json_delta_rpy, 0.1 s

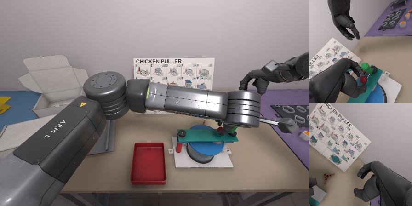R 519 -325 243, 5 1 -100, 98 17 5, 34, tips 15 22 124, 24 71 125, 7 72 126, -10 40 66, -21 39 59. L 404 -217 170, 5 -2 -100, -94 35 -6, 28, tips 15 -25 124, 24 -68 125, 6 -68 125, -10 -40 65, -21 -40 57. Base. Camera 84 3 555, 75 7 -66, 8 -100 0

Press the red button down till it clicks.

{"left": {"position": {"x": 0.1, "y": -0.6, "z": 9.6}, "grip": 0.37, "thumb": {"thumb_x": 0.0, "thumb_y": 1.0, "thumb_z": 0.0}}}
